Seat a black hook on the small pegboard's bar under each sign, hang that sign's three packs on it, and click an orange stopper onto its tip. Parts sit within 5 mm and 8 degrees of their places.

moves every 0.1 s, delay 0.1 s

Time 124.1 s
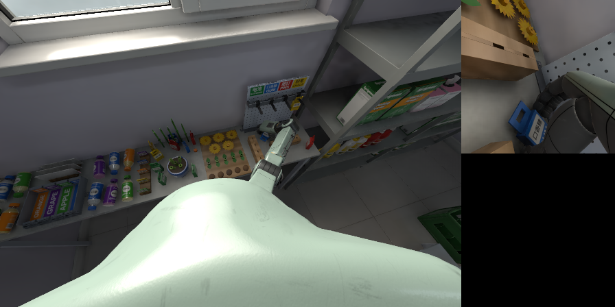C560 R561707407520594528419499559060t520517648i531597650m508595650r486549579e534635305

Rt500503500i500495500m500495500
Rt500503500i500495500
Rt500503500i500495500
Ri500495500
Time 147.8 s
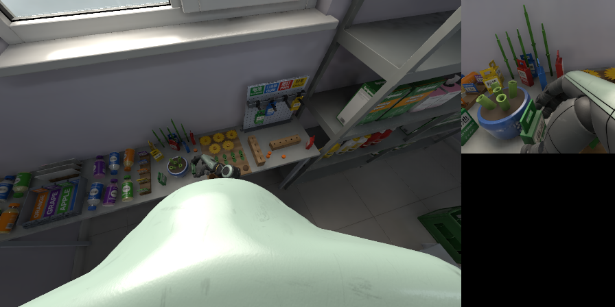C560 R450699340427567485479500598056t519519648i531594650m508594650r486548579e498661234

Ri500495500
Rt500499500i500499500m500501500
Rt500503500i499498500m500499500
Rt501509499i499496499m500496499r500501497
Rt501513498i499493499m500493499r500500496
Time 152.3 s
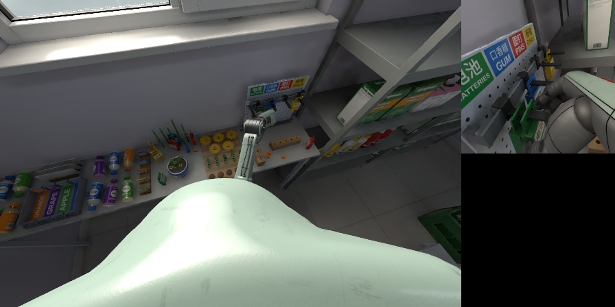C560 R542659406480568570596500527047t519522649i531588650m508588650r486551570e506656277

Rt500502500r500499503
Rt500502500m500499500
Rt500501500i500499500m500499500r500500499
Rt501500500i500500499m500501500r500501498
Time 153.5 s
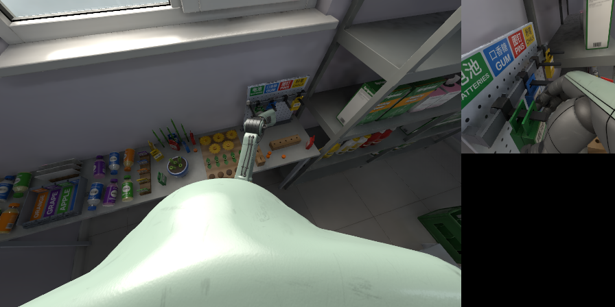C560 R542659406479568570596501527057t519517649i531594650m508593650r486550572e507656277

R500497497r500500504
R502493494t500501500
R504488488
R504483483
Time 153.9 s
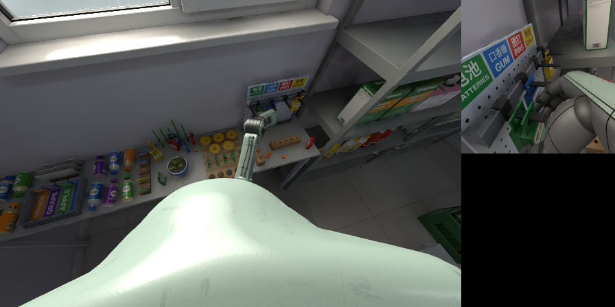C560 R543658404480568570596501527059t519517649i531595650m508595650r486548579e507656277

R503475482499498498500
R498471483498495496500
R481482483496490494500
R463496480494487492500
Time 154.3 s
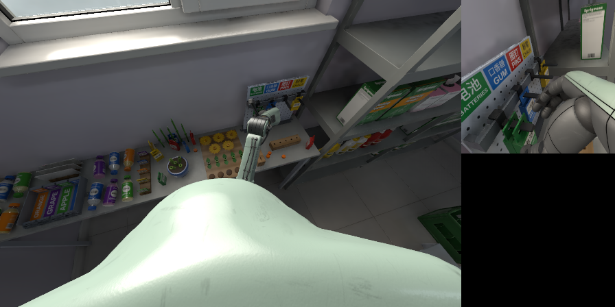C560 R543648397479570569595498530058t519518649i531595650m508595650r486549580e507657275

R451505477494486491500
R447509476494486491500
R447511475494486492500
R447512475494485492500
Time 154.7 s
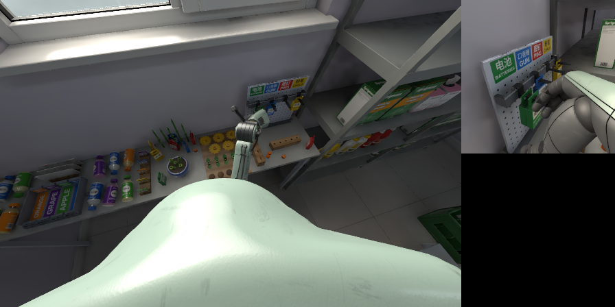C560 R524649387477578558587490549058t519518649i531595650m508595650r486549580e502659267

R447512475494485491500
R446512475494485491500
R446511475494485492500
R446511476494485492500
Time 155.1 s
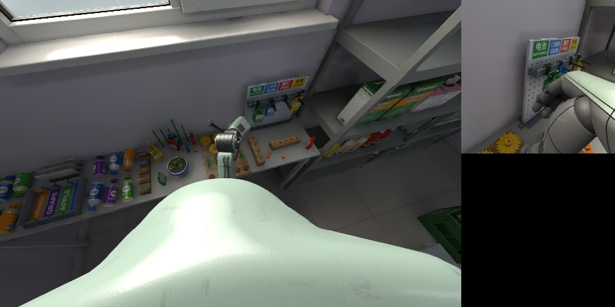C560 R501654375477586546572484567058t519518649i531595650m508595650r486549580e498661255

R446512476494485492500
R446512475494485492500
R446512475494485492500
R446511475494486491500
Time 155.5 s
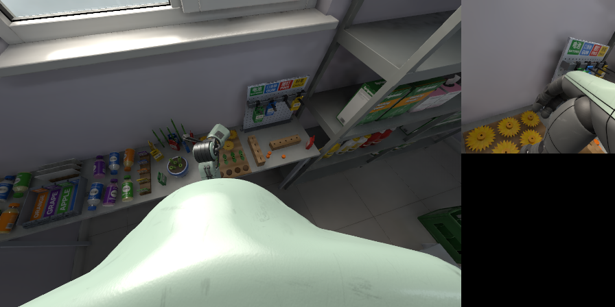C560 R478659364480592533554482582058t519518649i531595650m508595650r486549580e497662249

R445512475493486491500
R445512475493485492500
R445512476494485492500
R445512475494485492500
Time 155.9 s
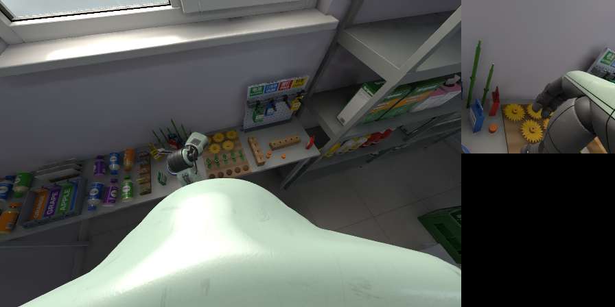C560 R454664352488597521533483593058t519518649i531595650m508595650r486549580e495662250

R445512474493485492500
R445512475493486491500
R445512475494486491500
R445512475494485492500
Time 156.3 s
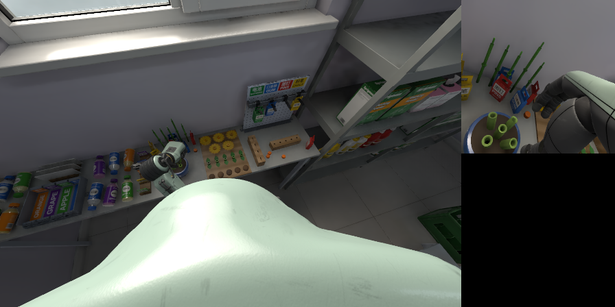C560 R431669341498599511510489599058t519518649i531595650m508595650r486549580e488661255

R445512475493485492500
R449514476494487493500
R465520483496491495500
R482524491497495498500
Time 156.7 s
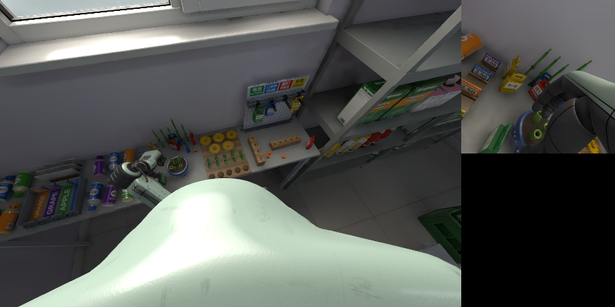C560 R408675329510599504489497599058t519518649i531595650m508595650r486549580e476658259

R493516497
hold
hold
hold
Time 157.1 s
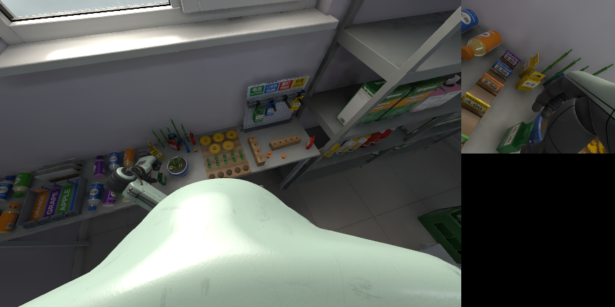C560 R403682327512599502484500599058t519518649i531595650m508595650r486549580e475658258

R500505500500501500500t500498500i499501500m500501500
R500510500t500496500i499503500m500503500
R501516500500502500500
R501521501500502500500
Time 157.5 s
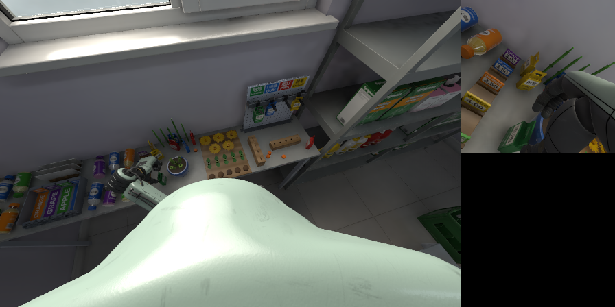C560 R404684327512599501485500599061t519516649i530596650m508596650r486549580e476658258

R502522500m500501500
R502520500
R502514500
R502509500
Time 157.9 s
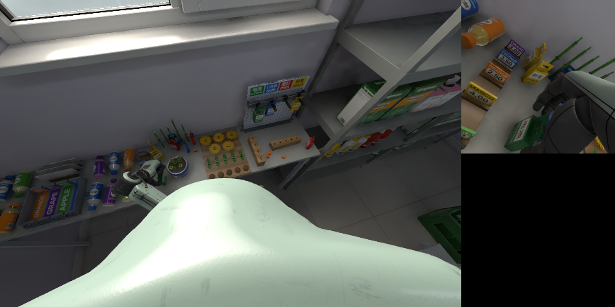C560 R404692327512599501487501599065t519514649i530598650m508598650r486549580e478659257

hold
hold
R500500500
hold
Rt500502500i500499500m500498500
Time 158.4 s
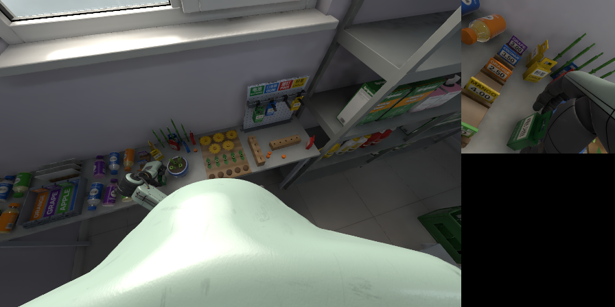C560 R405695327512599501487500599065t519514649i530598650m508598650r486549580e479659256

Rt500505500i500496500m500495500
Rm500495500
Rt500505500i500495500m500495500
Rt500504500i500495500m500495500
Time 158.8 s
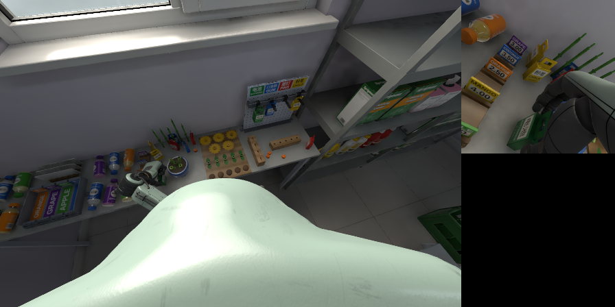C560 R405695327512599501487500599057t519518649i530594650m508593650r486549580e479659256

Rt500504500i500495500
Rt500500499i500498500m500499500
Rt500505499i500496499m500497499r500500499
Rt501510499i500494499m500495499r500500497
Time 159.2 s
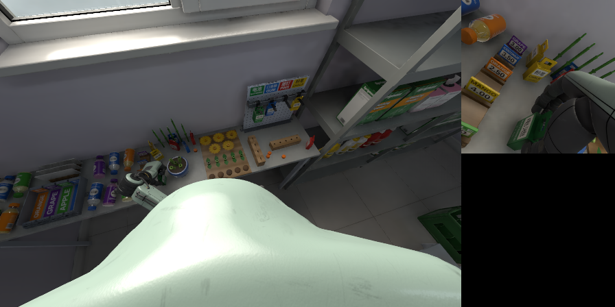C560 R405695327512599501487500599049t519521649i530589650m508589650r486549580e479659256

Rt501514498i500493498m500493498r500500496
R500499500t501512498i500494499
R500495500t501510499m500495499r500500497
R502490499t500507499i499496499m500496499r500500497
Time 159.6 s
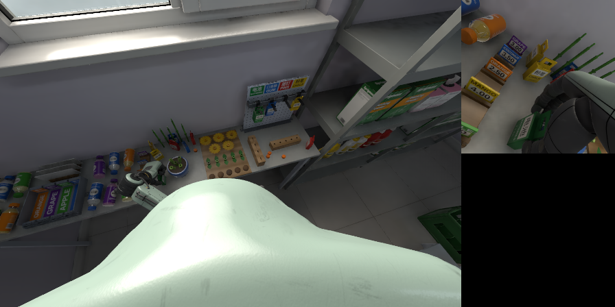C560 R405695327512599501487500599045t520524648i531588650m508587649r486549576e479659256

R509482495501501499500t500505500i499496500m500497500r500500497
R518476490502501499500t500504500i499497500m500498500r500501497
R532475486502502499500t501503500i500498500m500499500
R544476485502503498500r500501500
